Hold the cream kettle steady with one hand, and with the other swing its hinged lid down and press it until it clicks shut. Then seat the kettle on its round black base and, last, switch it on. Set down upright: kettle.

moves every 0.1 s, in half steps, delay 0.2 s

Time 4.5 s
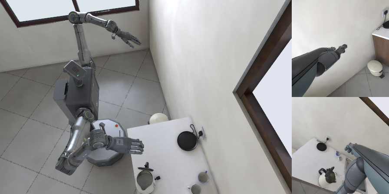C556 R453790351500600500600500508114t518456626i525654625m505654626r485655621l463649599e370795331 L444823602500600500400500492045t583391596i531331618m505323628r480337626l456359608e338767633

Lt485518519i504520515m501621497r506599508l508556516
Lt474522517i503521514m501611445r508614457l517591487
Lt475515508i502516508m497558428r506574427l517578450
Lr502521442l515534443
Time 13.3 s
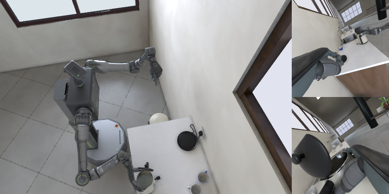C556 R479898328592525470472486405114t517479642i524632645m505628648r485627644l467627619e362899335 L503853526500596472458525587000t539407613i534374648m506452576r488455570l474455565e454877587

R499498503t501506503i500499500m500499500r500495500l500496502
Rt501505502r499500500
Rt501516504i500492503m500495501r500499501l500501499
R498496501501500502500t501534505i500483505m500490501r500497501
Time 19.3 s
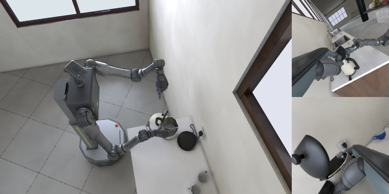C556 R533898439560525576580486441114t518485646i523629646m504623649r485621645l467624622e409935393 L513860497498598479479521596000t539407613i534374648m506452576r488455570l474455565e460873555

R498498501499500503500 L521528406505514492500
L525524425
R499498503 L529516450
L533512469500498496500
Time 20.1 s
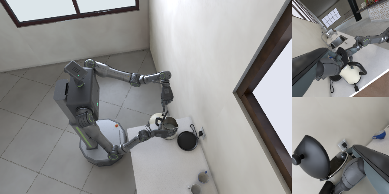C556 R533898439560525576580486441114t518485646i524629646m504623649r485622645l467624622e409935393 L523868472501599483490517598000t539407613i534374648m506452576r488455570l474455565e460864537

L551532468499486498500
L545544471499486498500
L536554474499484498500
L527560479500484496500
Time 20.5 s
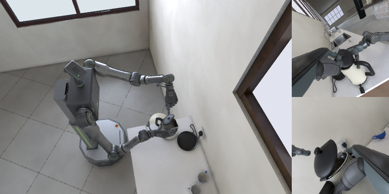C556 R533898439560525576580486441114t517485646i524629646m504623649r485622645l467624622e409935393 L532872466501599483484517597000t539407613i534374648m506452576r488455570l474455565e461856533

L515558486501486497500
L508552493499490498500
L501542497
L498536504
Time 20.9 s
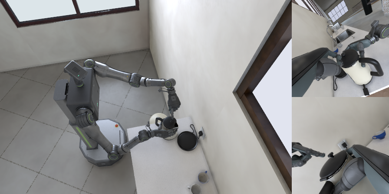C556 R533898439560525576580486441114t517485646i524629646m505623649r485622645l467624622e409935393 L538881462503599484476517596000t539407613i534374648m506452576r488455570l474455565e460857529

L495530508
Ri500478506r501492502 L494528510i501496498
L494530510i501497497
L495534512i500497497
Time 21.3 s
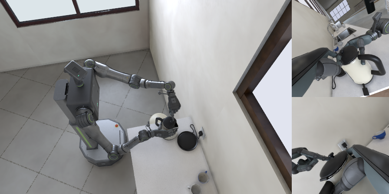C556 R532898439560525576580486441114t517485646i524629646m504623649r485622645l467624622e409935393 L539888461504598483474518595000t539407613i534372647m506452576r488455570l474455565e459861529

L496530509i500500498
L497522506i499502499
L497508502i499504500
L497494499i499506501
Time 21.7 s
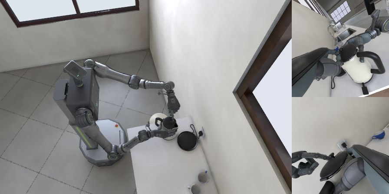C556 R532898438560525576580487441114t517485646i524630646m504623649r485622645l467624622e409935392 L538890462505598480474520594000t539407613i536362641m506452576r488455570l474455565e458865530

L499474498i499508503
L498454497i499508503
L496440498i499507503
L495432496i499506503
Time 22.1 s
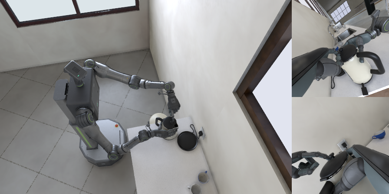C556 R533898439560525576580487441114t517485646i524630646m505623649r485622645l467624622e410935393 L539890462504598481474520594000t539407613i535365640m506452576r488455570l474455565e459864530

L495442499i500503503
L495454499i500501502
L496474500i500498500
Li500497499
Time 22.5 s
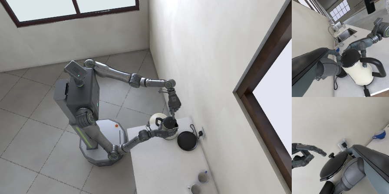C556 R533898439560525576580487441114t517485646i524630646m505623649r485622645l467624622e410935393 L539880461504598483474517595000t539407613i534373644m506452576r488455570l474455565e460856529

hold
Rt501550505i500479506m500480501r500493501
hold
hold
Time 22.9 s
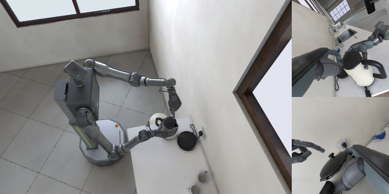C556 R533898439560525576580486441114t517485646i525630646m505623649r485622645l467624622e410935393 L539878461504598483474517595000t539407613i534371644m506452576r488455570l474455565e460854529

hold
hold
L493496504
hold
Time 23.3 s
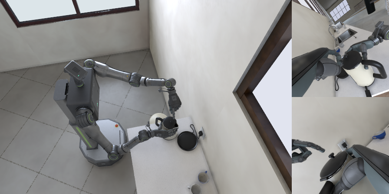C556 R533898439560525576580486441114t517485646i525630646m504623649r485622645l467624622e410935392 L539877461504598483474517595000t539407613i534370644m506452576r488455570l474455565e460854529

hold
L494498506
hold
hold
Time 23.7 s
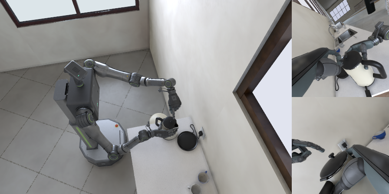C556 R533898439560525576580486441114t517485646i525630646m504623650r485622645l467624622e410935392 L539877461504598483474517595000t539407613i534370644m506452576r488455570l474455565e460854529

hold
L498490513
R499500503 L500478523502498499500
R498490504 L507460543502498496500
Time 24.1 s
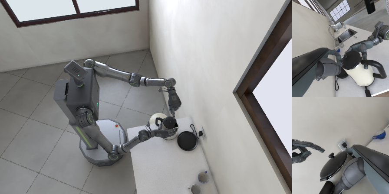C556 R533898439560525576580486441114t517485646i525630646m504623650r485622645l467624622e410935393 L539877461504598483474517595000t539407613i534370644m506452576r488455570l474455565e460854529

R498478504 L511444558502496496500
R498458504 L518426573503494494500
R497438502 L518414582503492494500
R494424501t507549505m502479501r501491502 L519404587502492492500
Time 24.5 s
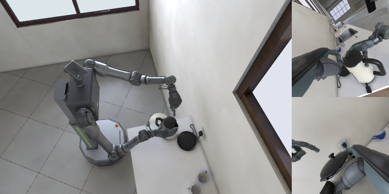C556 R533897439560525576580487441114t515485646i524630646m504623650r484622645l467624622e410935392 L541872467506599484473517595000t539407613i534370644m506452576r488455570l474455565e461852532

R494420501t511549506 L517400588501490490500
R494420501 L517400588503490489500
R495420503t510549506i499480506 L515400589503490489500
R494422501 L515402589503488489500
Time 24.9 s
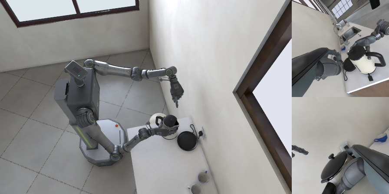C556 R533888439560525576580486441114t512485646i525629646m504623650r484623645l467624622e415931390 L545858480510598486469517594000t539407613i534370644m506452576r488455570l474455565e464845540

R494424501t510550506r501492502 L513402588502488487500
R496422500 L509410583503488489500
R496422500 L506418573501490490500
R502424496t510550505i499478506r501493501 L502436559500492493500
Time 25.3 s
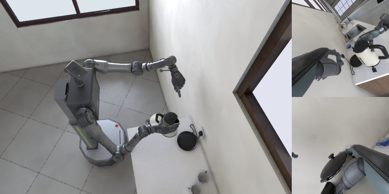C556 R533876439560525576580486441114t514484646i524631646m504623650r484622645l467624622e422925386 L550842494518598488464518592000t539407613i534370644m506452576r488455570l474455565e465836548

R511432491501502502500 L499454542500494493500
R534448480503504501500 L496472525
R555466467503508501500
R576480455500510500500
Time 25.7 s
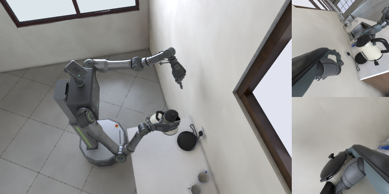C556 R534865438560525576580486441114t516485646i524630646m503623650r484622645l467624622e429918383 L551831505523597490460519590000t539407613i534370644m506452576r488455570l474455565e465830554

R586488449500512500500
R589490447500514500500
R589490447502516499500
R589490447502516499500
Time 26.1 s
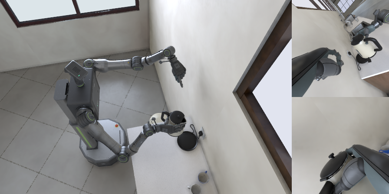C556 R546862431564525573577487437114t517485646i523629646m503623650r484622645l467624622e435911381 L552829506524597490460519589000t539407613i534370644m506452576r488455570l474455565e465829555

R588490448500514500500
R579494453500514500500
R567498460500512500500
R546508472t506549505r501492502
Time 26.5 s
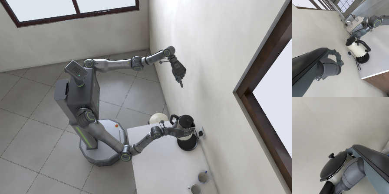C556 R562862422569524568572487432114t517485646i523629646m503623650r484622645l467624622e441906382 L552829506524597490460519590000t539407613i534370644m506452576r488455570l474455565e465829555

R528518484501506502500
R510526494
R501532497
R496536500500502500500
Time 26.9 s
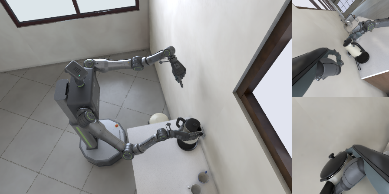C556 R572864416572524565569487429114t515485646i523629646m503623650r484622646l467624622e444903384 L552829506524597490460519590000t539407613i534370644m506452576r488455570l474455565e465830555

R495538503t508549505r501493501
R495538503
R495536503
R495534503
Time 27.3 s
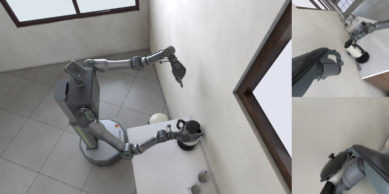C556 R573871415573524564568487428114t515485646i523629646m503623650r484622646l467624622e442906385 L552829506524597490460519590000t539407613i534370644m506452576r488455570l474455565e465830555

R494536501
R494536501
R495536503
R495530503
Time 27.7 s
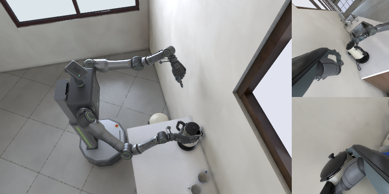C556 R573879415573524564568487428114t515485646i523629646m503623650r484622645l467624622e440910387 L552829506524597490460519590000t539407613i534370644m506452576r488455570l474455565e465829555

R495526503501500502500
R494514501
hold
hold
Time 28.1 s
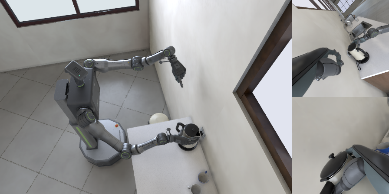C556 R573886415573524564568487428114t515485646i523629646m503623650r484622645l467624622e438913388 L552829506524597490460519590000t539407613i534370644m506452576r488455570l474455565e465829555

hold
hold
hold
R493488504
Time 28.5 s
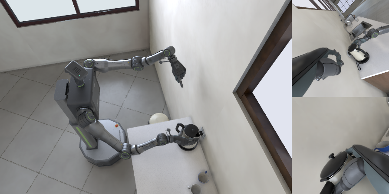C556 R573888415573524564568487428114t515485646i523629646m503623650r484622645l467624622e437913388 L552829506524597490460519590000t539407613i534370644m506452576r488455570l474455565e465829555

R493486504 L490496503
L489496502
R493488504
Rt509549505i500481505r500492502
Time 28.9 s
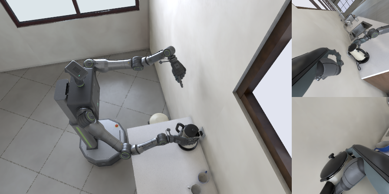C556 R573888415573524564568487428114t515485646i523629646m503623650r484622645l467624622e437913388 L552829506524597490460519590000t539407613i534370644m506452576r488455570l474455565e465830555

hold
hold
R494500501502500499500
R494508501502500496500
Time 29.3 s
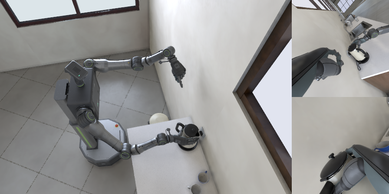C556 R573888416573524564568487428114t516485646i523628646m503623650r484622646l467624622e437913388 L552829506524597490460519590000t539407613i534370644m506452576r488455570l474455565e465830555

R494516501
R495516503503500498500
R495516503
R494514501
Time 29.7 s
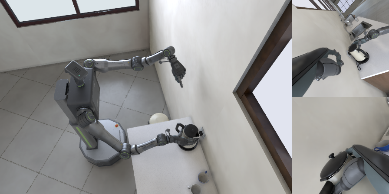C556 R573889416573523564568487427114t517485646i523628646m503623650r484622646l467624622e436914389 L551829506524597490460519590000t539407613i534370644m506452576r488455570l474455565e465830555

R496508500
Rt507549505i500483505m502479500r501493501
hold
hold
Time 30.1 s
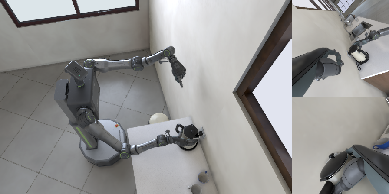C556 R573894416573522564568487427114t517485646i523628646m503623650r484622646l467624622e435916389 L552829506524597490460519590000t539407613i534370644m506452576r488455570l474455565e465830555

hold
R497498502500500500500t503524505i500491503m501489501r500496501
Rt499500500i500499500m499500500r499500500
Rt500499500i500501500m500501500r500501500l500501500
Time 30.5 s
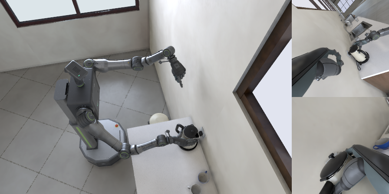C556 R573894416573522564568487427114t517485646i524629646m504623650r484622645l467624622e435916390 L551829506524597490460519590000t539407613i534370644m506452576r488455570l474455565e465830555

Rl500501499
Rt501501500i500500499m501501499r501501500l500502499
R497498502t501501500i500499500r500502499
Rt501496497i500504497m500505497r500505497l500505497
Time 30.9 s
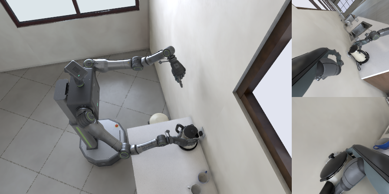C556 R573894416573521564568487427114t516482645i523632645m503625650r484623645l466624621e435916390 L551829506524597490460519590000t539407613i534370644m506452576r488455570l474455565e465830555

Rt500490493i501508494m500510494r500509494l501507495
Rt504487490i501509493m501512492r501509494l501509493
Rt501492494m501510493r501510494
Rt500497498i501502499r501509495l499505496
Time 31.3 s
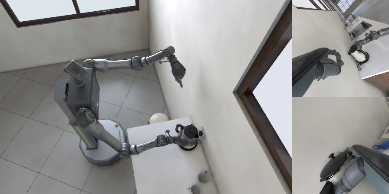C556 R573894416573521564568487427114t517478642i523635642m504630646r484628642l467630618e435916390 L551829506524597490460519590000t539407613i534370644m506452576r488455570l474455565e465830555

hold
R492496495
R485496486
R470496473
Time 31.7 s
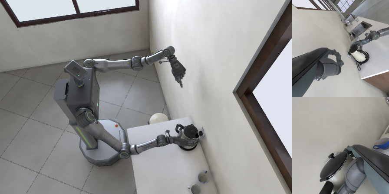C556 R573894416573522564568487427114t518471637i525640638m504640639r485640635l466637612e435916390 L551829506524597490460519590000t539407613i534370644m506452576r488455570l474455565e465830555

R456496461
R443496450
R435492445
R433480446
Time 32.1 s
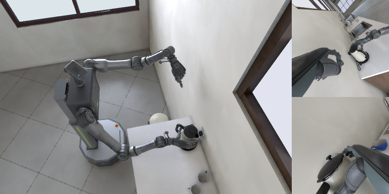C556 R569894412573522564567487427114t518471637i525640639m505640639r485641635l466638611e432917385 L551829506524597490460519590000t539407613i534370644m506452576r488455570l474455565e465830555

R434464448
R440456454
R451460464
R468472477
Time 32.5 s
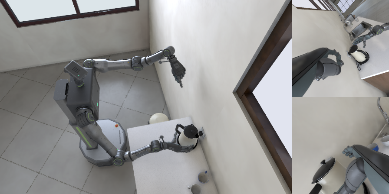C556 R560892403574522564567487427114t518471637i525640639m505640639r485641635l466638611e423917374 L551829506524597490460519590000t539407613i534370644m506452576r488455570l474455565e465830555

R482484490
hold
hold
hold
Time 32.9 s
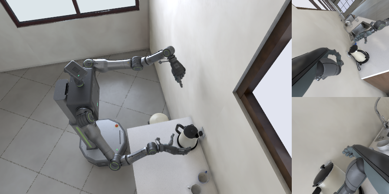C556 R553886397574522564567487427114t518471637i525640639m505640639r485641635l466638611e418914366 L551829506524597490460519590000t539407613i534370644m506452576r488455570l474455565e465830555

R497496502
hold
L495498503
R498498501
hold
R498498501
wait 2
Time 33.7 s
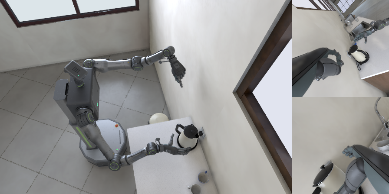C556 R553886397573522564568487427114t518471637i525640639m505640639r485641635l466638611e418914365 L551829506524597490460519590000t539407613i534370644m506452576r488455570l474455565e465830555

Rt506504502i500502499m500501500
Rt538527507i502510494m500506499r500502499
Rt568562498i504521486m500520496r498511496l498502498
Rt569594475i505518488m501534488r496519491l494502498
Rt532608454i505519484m501532484r495525485l490505495
Rt485594450i503512489m501518489r496517488l489508491
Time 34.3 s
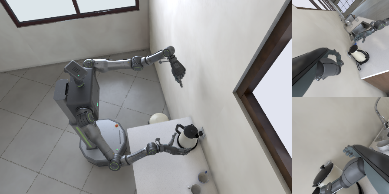C556 R553887397573522564568487427114t557497644i527651632m504649638r485645634l466638611e418914365 L551829506524597490460519590000t539407613i534370644m506452576r488455570l474455565e465830555

Rt468556471i502508492
Rt481519492i501501499m500499501r499502498
Rt490499507i501490510m500474518r500489509l498500499
Rt489488517i502482516m500407521r503438525l502473517
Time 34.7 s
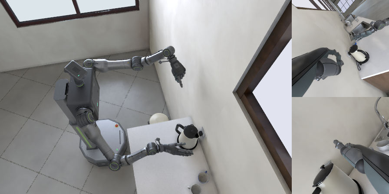C556 R553886397573522564568487427047t587610592i531670617m505680624r480668620l455643606e418914365 L551829506524597490460519590000t539407613i534370644m506452576r488455570l474455565e465830555

Rt479481520i502469523m501375474r508386496l513422513
Rt471479515i502475516m501405432r508394446l519404473
Rt479486507r511445428l514434443
Rt489492502i500490505r503491457l509479450
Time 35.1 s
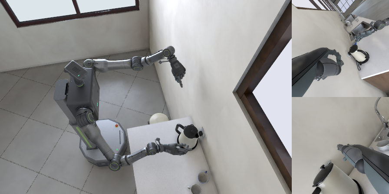C556 R553887397573522564568487427000t561609606i534651633m505585642r477600642l459609624e418914365 L551829506524597490460519590000t539407613i534370644m506452576r488455570l474455565e465830555

Rt497497500m500500492r499500486l504500482
Rt499497501m500500497r500500496l502501494
R501492506498502501500t499498500r499500497l501501497
R507480517496504505500
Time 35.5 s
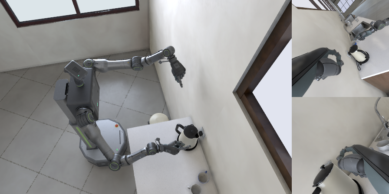C556 R553887397573522564568487427000t540595612i534632644m506548578r489545573l473543568e418914365 L551829506524597490460519590000t539407613i534370644m506452576r488455570l474455565e465830555

R518462534493508511500
R530440554486512520500
R538422575484516528500
R542410591480520533500
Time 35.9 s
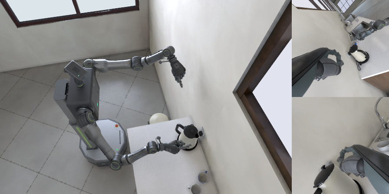C556 R554885398574525562566487426000t539593612i534631645m506548576r488545570l474544565e421913367 L551829506524597490460519590000t539407613i534370644m506452576r488455570l474455565e465830555

R543412605479522538500
R544422618478522541500
R543444628480524544500
R544474637482524543500
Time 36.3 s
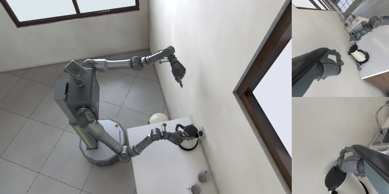C556 R561873411574543552560491421000t539593612i534631645m506548576r488545570l474544565e441906383 L551829506524597490460519590000t539407613i534370644m506452576r488455570l474455565e465830555

R540506642483522542500
R534534640486522539500
R527556633485522537500
R520574623486522536500
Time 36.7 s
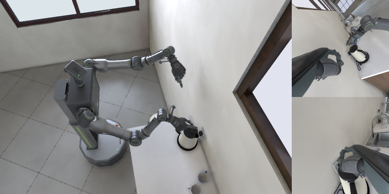C556 R569868432566565537551496414000t539593612i534631645m506548576r488545570l474544565e460894413 L551829506524597490460519590000t539407613i534370644m506452576r488455570l474455565e465830555

R511590609486522536500
R501606592485522534500
R492618570484522532500
R485628549485522530500
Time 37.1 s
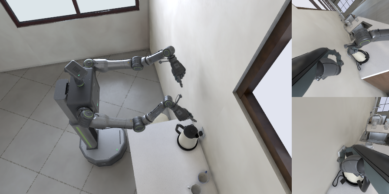C556 R573878450556579525542499409000t539593612i534631645m506548576r488545570l474544565e465886438 L551829506524597490460519590000t539407613i534370644m506452576r488455570l474455565e465830555

R482628529489520528500
R483622510493514523500
R486606496497510518500
R490586492
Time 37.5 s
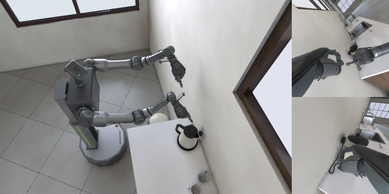C556 R571901461541591511529498404000t539593612i534631645m506548576r488545570l474544565e464882452 L551829506524597490460519589000t539407613i534370644m506452576r488455570l474455565e465830555

R493568492501502506500
R495556496
R495546499
R495538499
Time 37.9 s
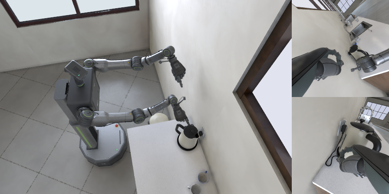C556 R570918461534594508525499403000t539593612i534631645m506548576r488545570l474544565e464883453 L551829506524597490460519589000t539407613i534370644m506452576r488455570l474455565e465830555

R495530499
R495526499
R496522500
R496522500
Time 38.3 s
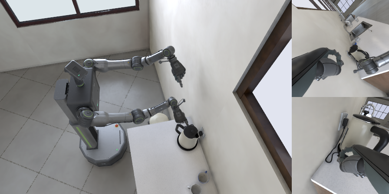C556 R570925461533594508525500403000t539593612i534631645m506548576r488545570l474544565e463884453 L551829506524597490460519589000t539407613i534370644m506452576r488455570l474455565e465830555

R496518500
hold
R497502499
R496482498
